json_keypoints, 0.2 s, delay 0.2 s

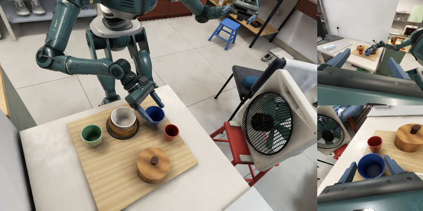R 551 -140 77, 73 38 -57, 47 -88 1, 81. L 390 333 325, 31 -95 -7, -95 -31 -10, 110. Base. Camera 858 -447 639, -45 46 -77, 53 83 19
{"right": {"points": [463.8, -185.5, 144.6, 527.9, -95.3, 76.1, 575.0, -184.6, 76.9]}, "left": {"points": [352.8, 446.7, 333.6, 328.8, 313.2, 318.7, 451.9, 353.0, 331.8]}, "base": [0.0, 0.0, 0.000]}

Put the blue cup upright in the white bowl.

{"right": {"points": [463.7, -186.3, 152.6, 529.8, -99.6, 84.1, 573.1, -182.0, 84.9]}}
